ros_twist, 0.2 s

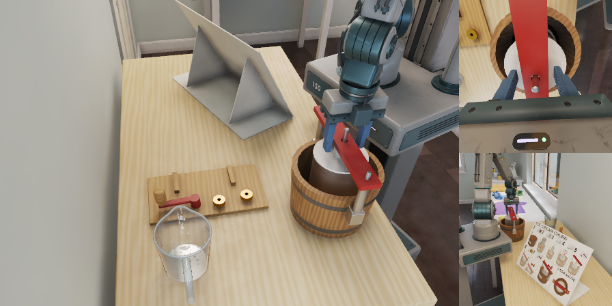R 332 210 203, 0 0 -100, -95 32 0, 60. Base. Camera 839 640 724, -36 -66 -66, -87 49 0

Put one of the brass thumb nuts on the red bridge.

twist: {linear: {x: 0.000, y: 0.000, z: 0.000}, angular: {x: 0.00, y: 0.00, z: 0.00}}
gripper: {position: 0.060}
cmd_vel: {linear: {x: 0.000, y: 0.000}, angular: {z: 0.00}}
